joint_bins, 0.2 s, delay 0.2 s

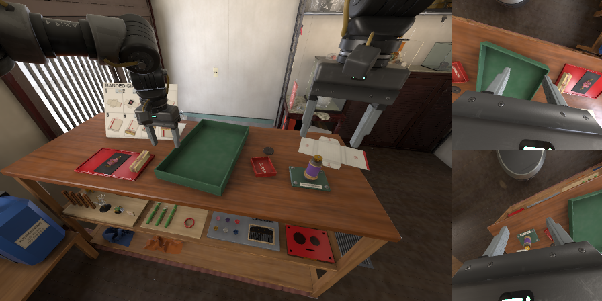R joints 161 8 -139 103 -39 64 -164, 437 -132 378, -4 1 -100, 22 98 0, 77. L joints 131 29 -125 95 -74 33 150, 545 281 233, 1 0 -100, 0 100 0, 67. Torso joints 645. Base. Camera 134 15 553, 78 13 -62, 17 -99 0

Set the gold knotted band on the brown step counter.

108 147 144 139 117 112 173 138 124 134 118 110 131 125 107 101 128 128 128 128
